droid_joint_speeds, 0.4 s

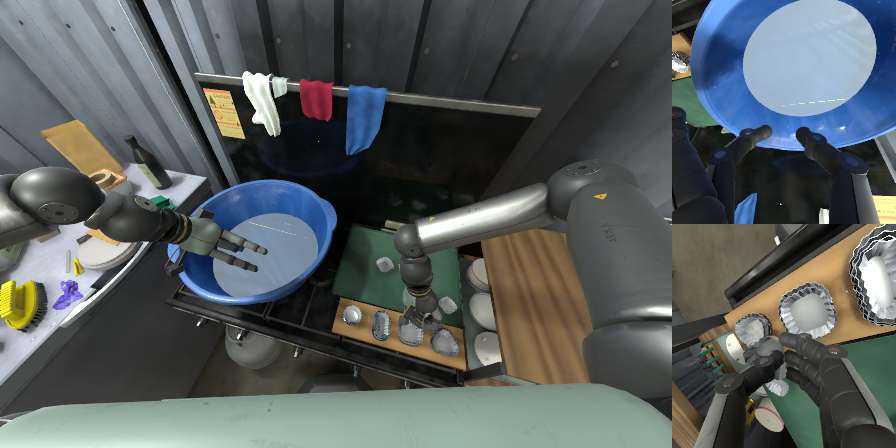R joints 88 33 -128 114 -74 -6 119, 332 -271 786, -24 -30 -92, 58 72 -39, 0, tips 0 -9 144, 23 4 145, 0 7 146, -23 6 145. L joints 106 77 -107 135 -59 -10 21, 475 253 1005, 41 -28 -87, 57 82 1, 27, tips 0 23 145, 23 -102 129, 0 -21 146, -23 -103 129. Torso joints 756. Base. Head -2 50. Camera 131 -2 1478, 64 -2 -77, -3 -100 0

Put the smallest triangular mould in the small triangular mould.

[-0.01, 0.34, -0.08, 0.19, 0.02, -0.10, 0.12, 1.00, 0.000, 0.000, 0.000, 0.000, 0.000, 0.000, 0.000, 0.000, 0.000, 0.000, 0.000, 0.000, 0.00, 0.00, 0.00, -0.01, 0.00, 0.00, -0.01, 0.79, 0.000, 0.000, 0.000, 0.000, 0.000, 0.000, 0.000, 0.000, 0.000, 0.000, 0.000, 0.000, 0.000, 0.000, 0.000, 0.000, 0.00, 0.00]
